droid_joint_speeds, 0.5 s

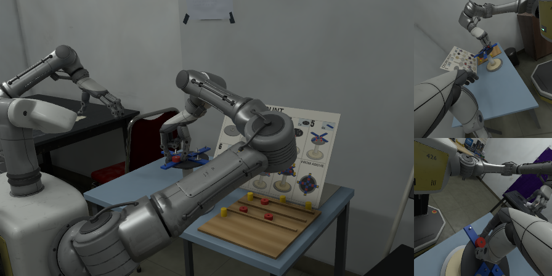R joints 104 47 -63 101 136 -73 -38, 506 35 182, 0 0 -100, -47 88 0, 12, tips 15 30 134, 16 69 136, 7 47 80, -11 43 71. L joints 81 99 -47 95 136 -90 -39, 509 448 235, 0 0 -100, -36 93 0, 104, tips 6 35 118, 25 -136 118, 7 -137 118, -12 -138 114. Torso joints 475. Base. Camera -252 -830 611, 68 66 -31, 68 -73 -5

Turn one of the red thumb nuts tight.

[0.00, 0.00, 0.00, 0.01, 0.00, 0.00, 0.00, 1.00, 0.009, 0.087, -0.046, 0.018, -0.084, -0.051, 0.000, 0.001, -0.010, 0.000, 0.000, -0.006, 0.00, 0.00, 0.00, 0.00, 0.00, 0.00, 0.00, 0.00, 0.000, 0.000, 0.000, 0.000, 0.000, 0.000, 0.000, 0.000, 0.000, 0.000, 0.000, 0.000, 0.000, 0.000, 0.000, 0.000]
